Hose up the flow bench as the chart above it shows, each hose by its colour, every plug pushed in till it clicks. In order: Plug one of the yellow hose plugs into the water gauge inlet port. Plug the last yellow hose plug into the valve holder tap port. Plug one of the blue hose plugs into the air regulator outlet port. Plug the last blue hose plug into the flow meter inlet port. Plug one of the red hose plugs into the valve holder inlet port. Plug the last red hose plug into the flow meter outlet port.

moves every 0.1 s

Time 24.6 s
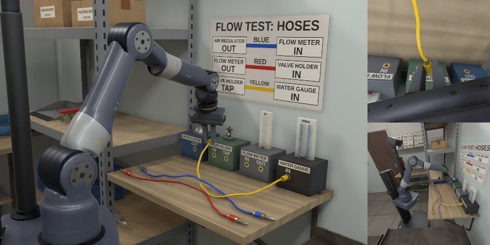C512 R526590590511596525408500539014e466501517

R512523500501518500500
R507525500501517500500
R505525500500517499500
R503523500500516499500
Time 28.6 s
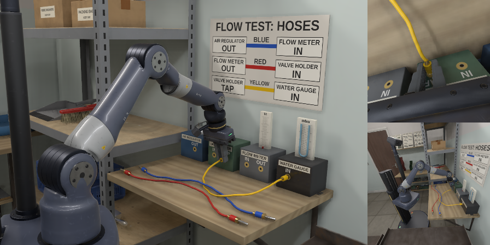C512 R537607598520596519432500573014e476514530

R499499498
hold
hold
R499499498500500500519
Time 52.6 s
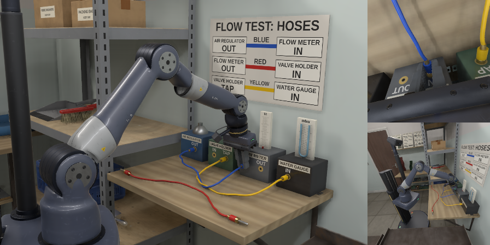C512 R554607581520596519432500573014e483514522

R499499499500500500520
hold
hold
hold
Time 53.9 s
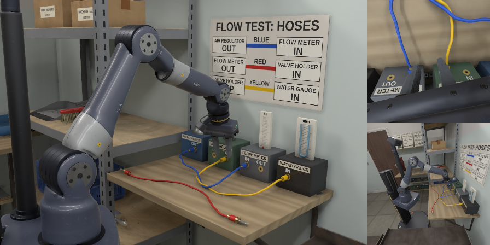C512 R534596580515596523414501551034e471502515

R457499501500482501500
R457500501500482501500
R458501501500482500500
R457501501500482500500
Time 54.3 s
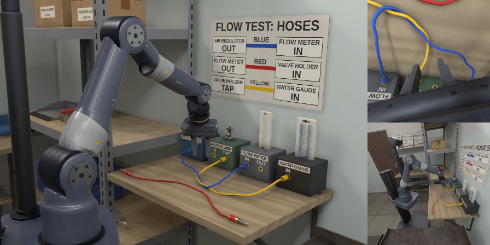C512 R515597581508596526403501525034e462497512

R457500501500482501500
R457500501500482501500
R458500501500482500500
R457500501500482500500
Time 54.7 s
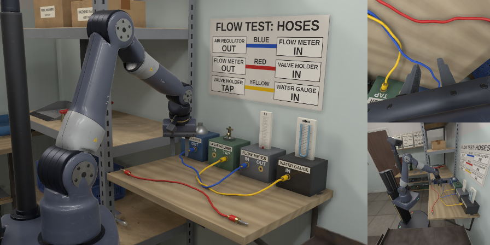C512 R496597582501596527400501498034e455494510

R458501501500482501500
R457501501500482501500
R458501501500482500500
R458500500500482500500
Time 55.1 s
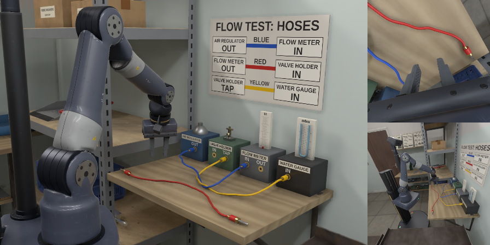C512 R477598582493596526404501470034e448491508

R458501500500482501500
R458503501500482501500
R460508502500483500500
R466513503500484500500
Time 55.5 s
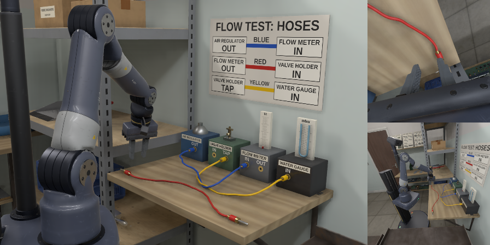C512 R459601583487596523416501446034e443491508

R474518503500485501500
R484517503500489501500
R492513501500493500500
R497507500
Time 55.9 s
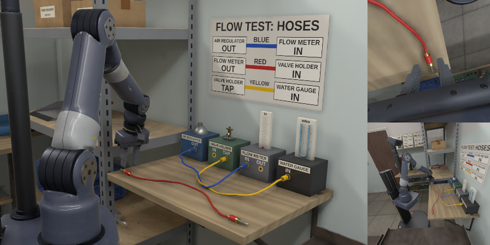C512 R453607585484597520425501434034e443493514

hold
hold
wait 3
R502500500500499500500
hold
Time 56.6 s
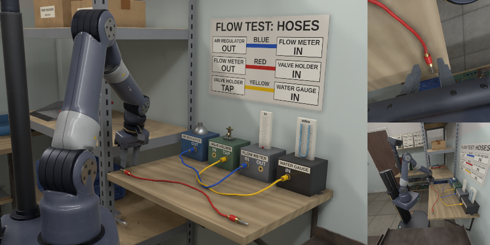C512 R453608585483597520425501434034e443493515

hold
hold
R499504500
R498510501
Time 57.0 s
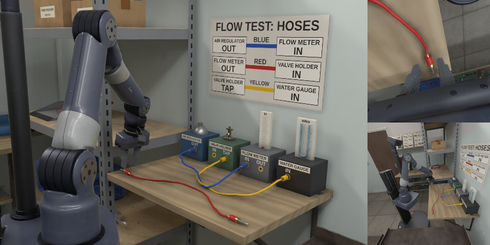C512 R453609585483597520425501434034e444493515

R497515502500501501500
R497517502
R497514502
R498509501
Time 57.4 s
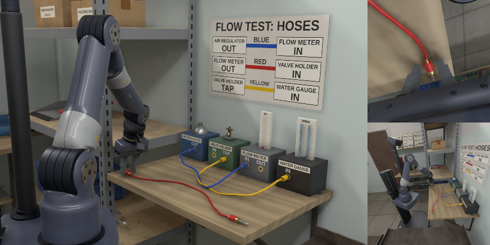C512 R452616587483596520425500434034e445496521

R499504500
hold
hold
R500499499501500500466
hold
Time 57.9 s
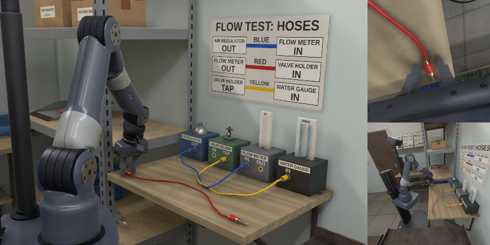C512 R452617587483596521425501434033e445496522

hold
hold
hold
hold
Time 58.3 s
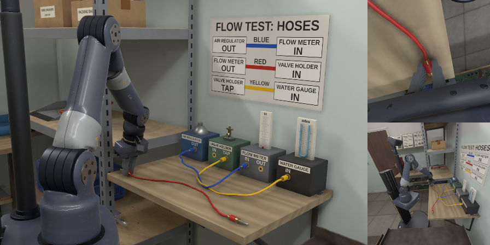C512 R452617587483596521424501434014e445496521

R500498499
R500490499500502500500
R501481500500504500500
R505474501500509500500
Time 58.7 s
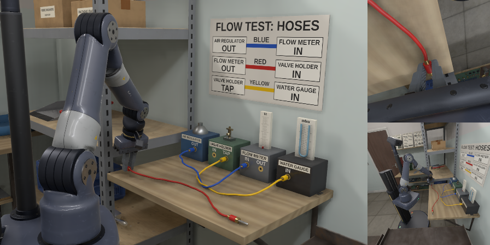C512 R452611587484596522421501438014e444495518

R509472501499515500500
R516474502499517500500
R522478505500517500500
R527485506500518500500
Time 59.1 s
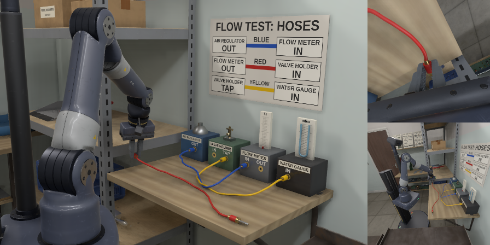C512 R460600589489596525408500460014e443492512

R530491506500518500500
R531495506500518500500
R532498505500518499500
R532499505500517499500
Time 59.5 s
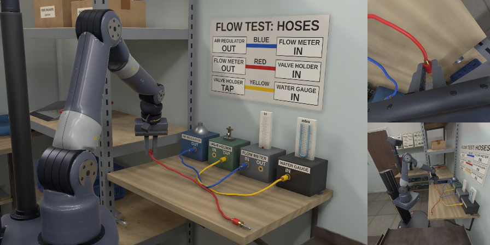C512 R474599592496596526401500487014e447493513

R532499506500517499500
R532499506500518500500
R532499506500518500500
R532499505500518499500
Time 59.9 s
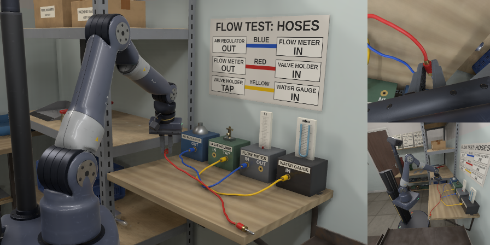C512 R488599595503596526401499514014e451496517

R532499505500517499500
R532499506501517500500
R532499505500518500500
R531500505500518499500
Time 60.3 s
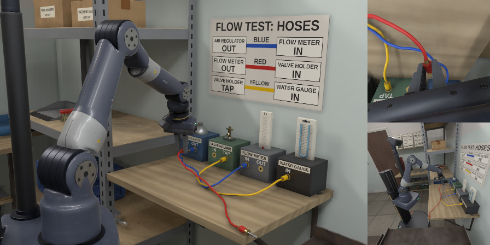C512 R502599598510597524408499540014e457499521

R531501505500517499500
R530505506500517500500
R529508506500518500500
R524513505500516499500
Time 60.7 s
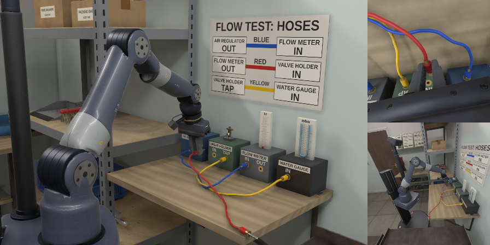C512 R515602601516597520422499563014e463505526

R518515505501514499500
R511513504501511499500
R505509502500507500500
R501504500500503500500
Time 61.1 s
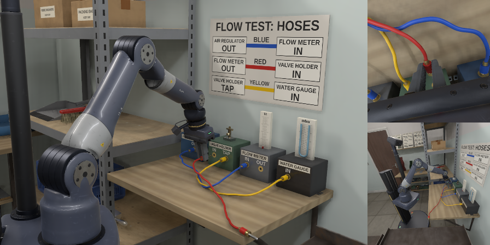C512 R520607602519597518432499573014e467509531

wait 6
R499499499
hold
hold
hold
R501498501
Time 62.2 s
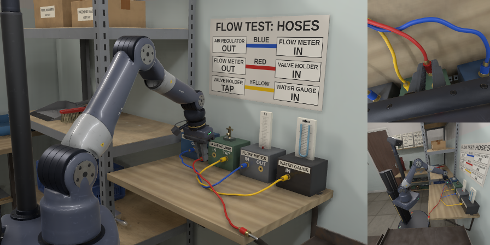C512 R520607602519596518432499573014e467509531

R502498502501500499500
R503498502
R503499502
R504499502
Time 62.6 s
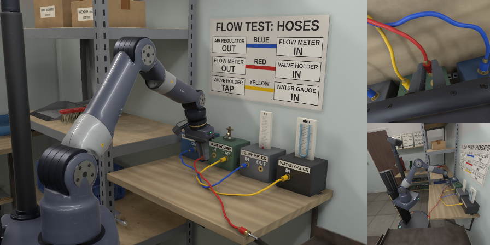C512 R521607604520596519432499573014e467510531

R504499503
R503499503
R503500502
R503499503
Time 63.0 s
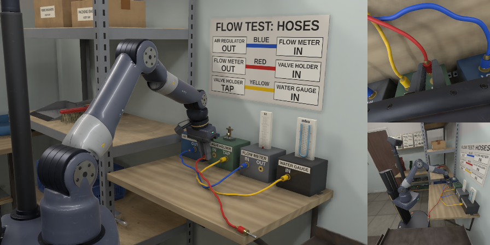C512 R523607605520596519432500573014e468511532

R503499503
R503499503
R504499503
R505499504
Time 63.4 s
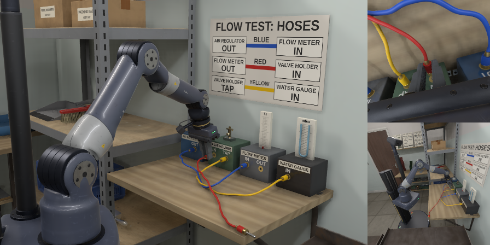C512 R524607606520596518432500573014e469513534

R505499505
R504499504
R505499504
R506499505
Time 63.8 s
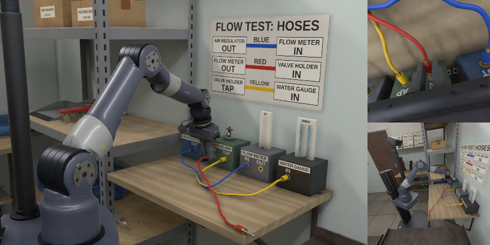C512 R525607608519597518432500573014e470514535

R507499506
R508500507
R509500508
R507499506
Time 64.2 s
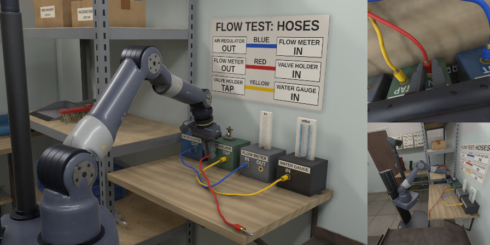C512 R527607609519596518432500573014e471516536

R506499505
R504499503
R502499502
R501499500
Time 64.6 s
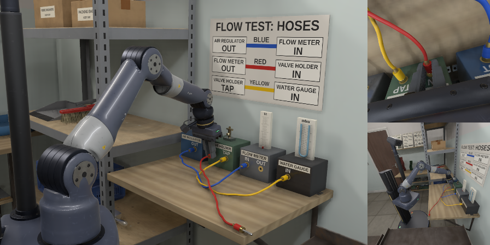C512 R527607609519597518432500573014e471516536

R499499499
R498499498
hold
hold
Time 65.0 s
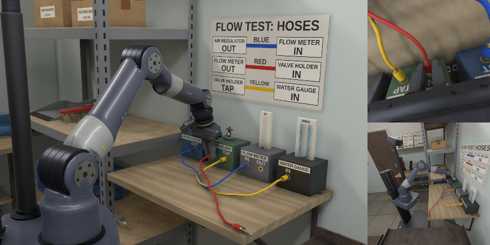C512 R527607609520596519432500573014e471515535

R499499498500500500520
hold
hold
hold
